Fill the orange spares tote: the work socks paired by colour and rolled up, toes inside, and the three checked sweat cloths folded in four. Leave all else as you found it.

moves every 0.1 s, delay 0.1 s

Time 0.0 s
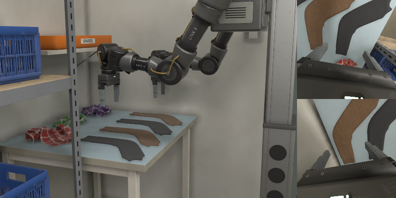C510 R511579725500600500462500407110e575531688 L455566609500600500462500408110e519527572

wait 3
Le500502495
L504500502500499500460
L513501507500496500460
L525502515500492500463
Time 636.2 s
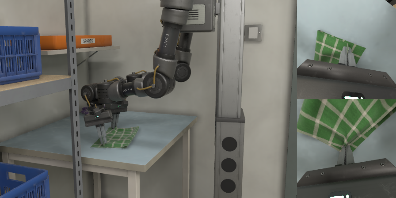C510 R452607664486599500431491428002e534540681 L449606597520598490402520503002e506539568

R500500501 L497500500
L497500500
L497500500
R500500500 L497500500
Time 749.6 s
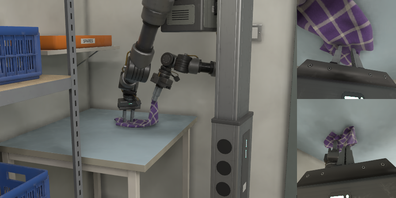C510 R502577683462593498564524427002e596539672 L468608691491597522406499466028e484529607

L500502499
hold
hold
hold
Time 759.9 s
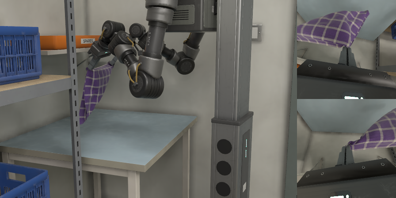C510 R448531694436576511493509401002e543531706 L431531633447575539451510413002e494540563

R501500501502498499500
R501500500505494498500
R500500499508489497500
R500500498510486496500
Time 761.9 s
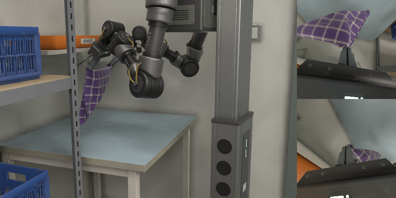C510 R448531692429570510560568458002e551536699 L431531633447575539451510413002e494540563

R500499499513487507500
R500500498513487507500
R500500499511489505500e513507470
R500500499508491503500e509506468
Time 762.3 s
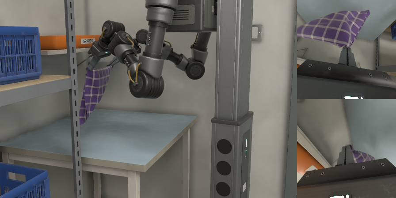C510 R448531691422562508560578481002e557539690 L431531633447575539451510413002e494540563

R500500500505494502500e505503479
R500500501504497502500e503501492
Re502501495
Re501500499 L500500500
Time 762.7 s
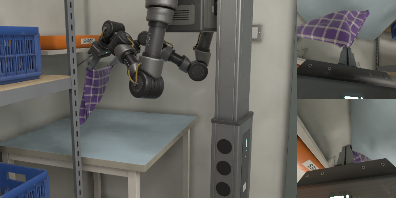C510 R448531691419559507558581491002e559539684 L431531633447575539451510413002e494540563

Re500499503
Re500499502
Re500500502
Re499500501
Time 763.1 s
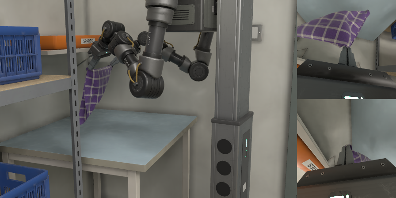C510 R448531691419559507558581491002e559539684 L431531633447575539451510413002e494540563

Re499500501
Re499500501
Re500500501
Re500500501
Re500500501
R500500500 L500500500500500500509
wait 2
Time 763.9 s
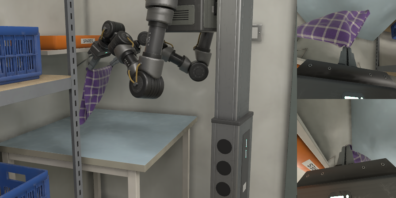C510 R448531691419559507558581491002e559539684 L431531633447575539451510414002e494540563

L500500500500500500509
hold
hold
hold
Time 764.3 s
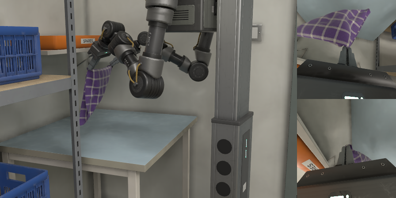C510 R448531691419559507558581491002e559539684 L431531633447575539451510414004e494540563

hold
hold
R501500501
R501500502500500499500
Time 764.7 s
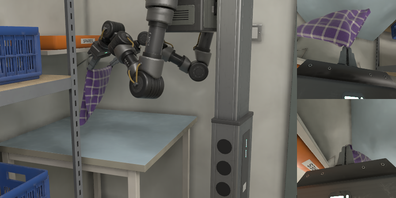C510 R448531691419559507558581491002e559539684 L431531633447575539451510414004e494540563

R501500503
R501500503
R501500503
R501499503501500500500 L500500500500500500509
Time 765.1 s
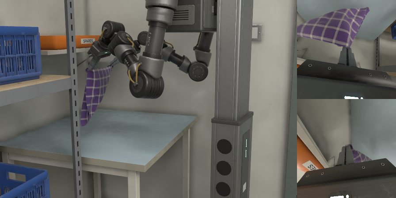C510 R448531692420560507559580491002e558539682 L431531633447575539451510414003e494540563

hold
hold
hold
R500500500
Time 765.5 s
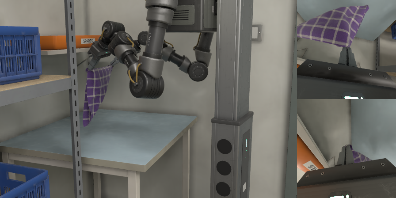C510 R449531693420559507559580492002e558539682 L431531633447575539451511414003e494540563

hold
hold
hold
hold
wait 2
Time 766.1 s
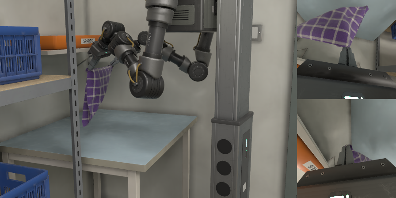C510 R449531693420559507559580492002e558539682 L431531633447575539451511414003e494540563

L500499499500500500490
hold
L501500500
hold
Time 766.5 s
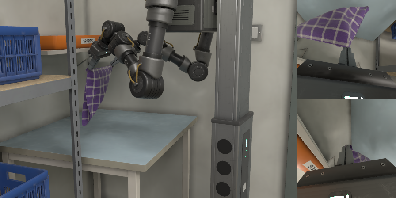C510 R449531693420559507559580492002e558539682 L431531633447575539451511414002e494540563

hold
hold
hold
hold
hold
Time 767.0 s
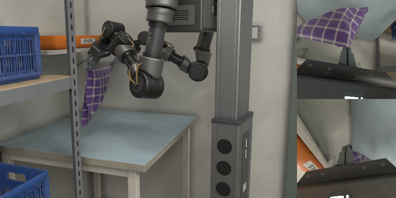C510 R449531693420559507559580492002e558539682 L431531633447575539451511414002e494540563

hold
hold
R504504498498501498500 L504504498499500499500
R508509495497502497500 L509509496499500497500
R514514490494503495500 L516516494499499495500
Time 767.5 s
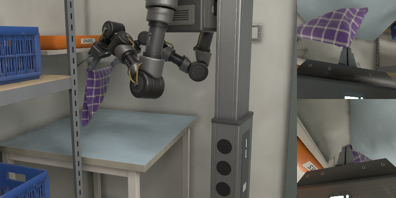C510 R450532692421561507560579489002e559540683 L433532632448576539451511413002e496540562

R519517488493504493500 L521520493499499493500
R521519486492505492500 L524522492498500493500
R521521486492505492500 L525523491498500492500
R520521487492504493500 L524523493498499493500
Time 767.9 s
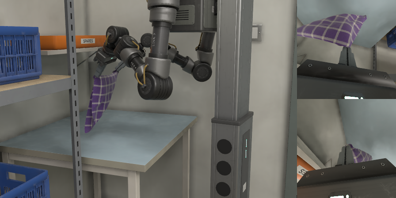C510 R456538688427568506566573479002e563540688 L440539630454581537452513413002e502540559

R519520486492504494500 L524523492499499493500
R519518488493504495500 L524522490499500494500
R519518489494504496500 L524521491499499494500
R519518490494504496500 L525521492499499494500
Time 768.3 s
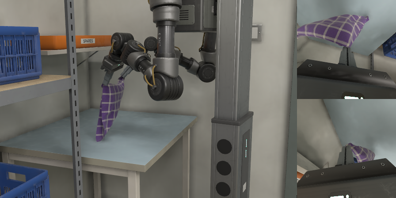C510 R465547682433574502570564467002e571541686 L451549626462586535455516412002e513540553

R519519492495504496500 L525521492499499495500
R519518491494504497500 L525521492499499495500
R519518491494504497500 L523521491499499495500
R517518491494504498500 L522522491499499494500
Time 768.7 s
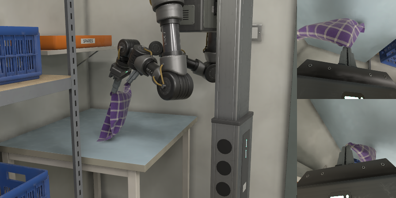C510 R471553679436577500570559460002e576541688 L459557623467588534457518411002e519539548

R514519492495505498500 L520522493499498495500
R507522497495508501500e517499486 L511526496498496495500
R500525502495509503500e515498477 L500530501498495495500
R495527502494510504500 L494532504498494495500
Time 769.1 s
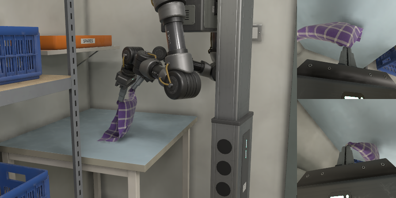C510 R476563677436577500566555448002e585541676 L465568621473591530463519409002e526537545

R494526503495510504500 L491530503498494495500
R490524504494509502500 L487527504497494496500
R486521506494507500500 L484525508498493496500
R483520509494506498500 L479523508497493498500
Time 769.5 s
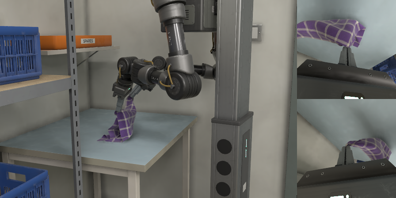C510 R472572679434575502557552437002e585541671 L461579623476594525472518406002e523539550

R482520508495505498500 L479523509498493497500
R483520508495505498500 L479523508498493497500
R483519508495505498500 L480523508499492497500
R484518508495506497500 L481522508499492498500
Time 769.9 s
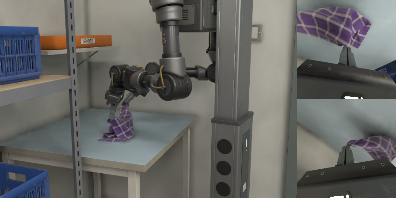C510 R465580682436577501554546429002e577541670 L452588626478595521482517403002e518540559

R483517508496506497500 L480522508499493498500
R482516508497507496500 L479522509500493498500
R482515508498507495500e475498499 L478522509501493499500
R483515508498507495500e474497501 L478522509502492499500
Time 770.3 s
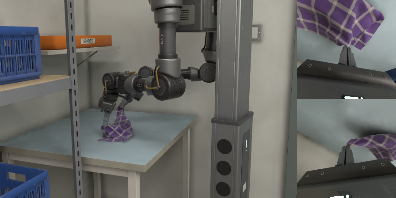C510 R458587685440580503549540423002e568540670 L444597630478596518492517402002e513541567

R484515508498507495500e476498507 L480521508502492499500
R486512507498506496500e480498512 L483517507501494499500
R490509505498504497500e486499511 L487513505501496500500
R494506504499503498500e491498507 L491508503501497500500
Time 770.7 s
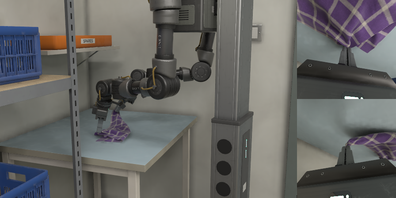C510 R452592688445583505545535418002e559539673 L437604633478596518500518402002e509541574

R497503502e495499503 L495504502
R498500500500501500500e497499501 L499501501500499500500
hold
L500500500
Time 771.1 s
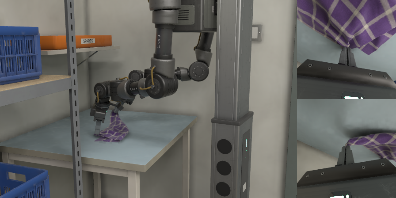C510 R451592688446584506544534417002e558539674 L436605633478596518502519402002e508541575

hold
hold
L499503500
L499505501
L499505501
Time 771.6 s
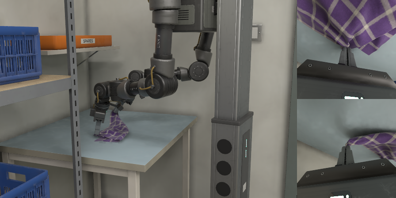C510 R451592688446584506544534417002e558539674 L436606633478596518502519402002e508541576

hold
hold
hold
L500500500500500500524
hold
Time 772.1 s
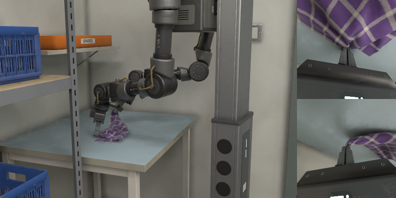C510 R451593688446584506544534417002e558539674 L435607633478596518502519402002e508541576

hold
hold
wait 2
L499496500
L498491500
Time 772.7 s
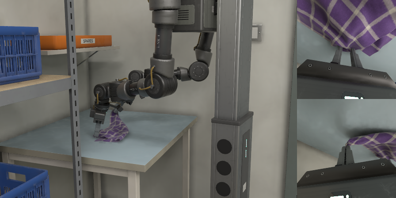C510 R451593688446584506544534417002e558539674 L435607633478596518502519402026e508541576

L497485500499500499500
L498482500
L500480500499500499500
L504481499499500498500
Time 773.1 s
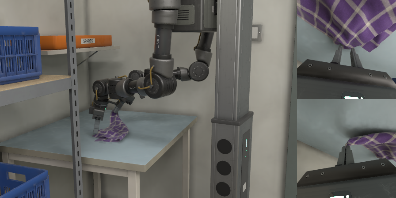C510 R451593688446584506544534417002e558539674 L435601633479596517502518402026e507541575

L507481499
L509482499499500498500
L508485500
L506489500499500499500
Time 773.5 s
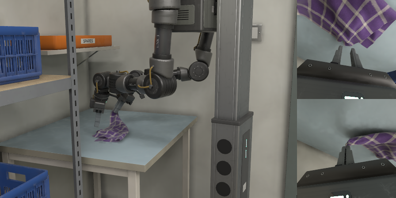C510 R451593688446584506544534417002e558539674 L437595633480597516503517402026e507541574

L504493500499500499500
L502496500
hold
hold
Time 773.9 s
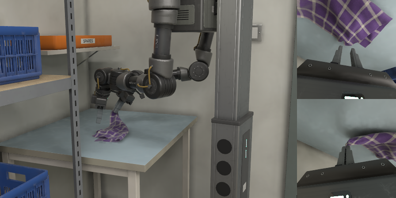C510 R451593688446584506544534417002e558539674 L439591633482597515503516401026e506541573

hold
L499502501499503501500
L497505501498507501500
L495508502497512502500
L493511503496515502500
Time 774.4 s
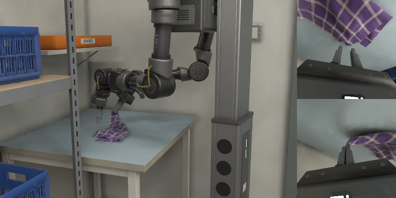C510 R451592688446584506544534417002e558539674 L438592633481597515497514401026e505541573

L492512503495517503500
L492512503495518503500
L493512502495518502500
L493512503496517502500
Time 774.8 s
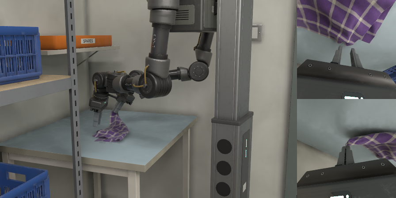C510 R451593688446584506544534417002e558539674 L435597634481597512474507404026e500541574

L495513502497514502500
L497514502498510502500
L499515501498506501500
L500516500
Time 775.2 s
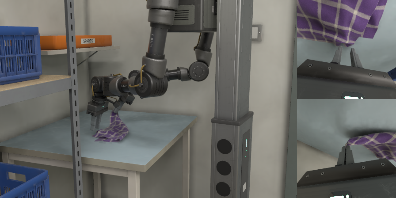C510 R451593688446584506544534417002e558539674 L433603635481597512458503409026e497540574

L500515499500500500500
L500511499
L501506500
L501504500
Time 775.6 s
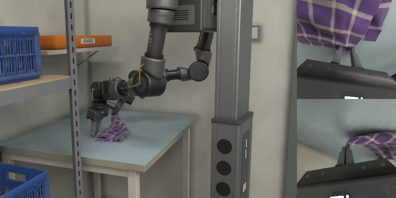C510 R451593688446584506544534417002e558539674 L433608635481597512457502410026e497540574

hold
hold
hold
L500501500500500500497
hold
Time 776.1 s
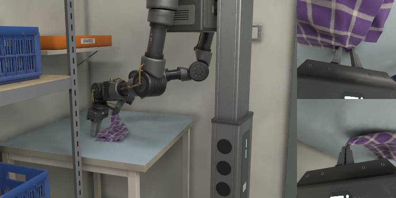C510 R451593688446584506544534417002e558539674 L433608635481597512457502410026e497540574

L500501500500500500497
L500501500500500500497
hold
L500501499500500500497
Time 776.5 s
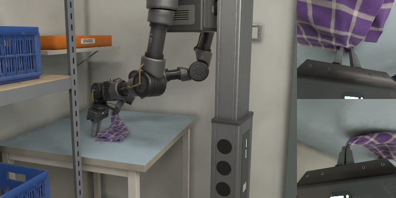C510 R451592688446584506544534417002e558539674 L433608635481597512457502410020e497540574

hold
L500501499500500500497
hold
L500501500500500500497
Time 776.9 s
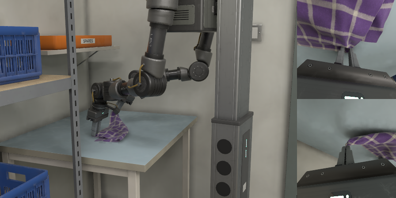C510 R451592688446584506544534417002e558539674 L433608635481597512457502410015e497540574

hold
L500501500499500500497
hold
L500501499500500500497
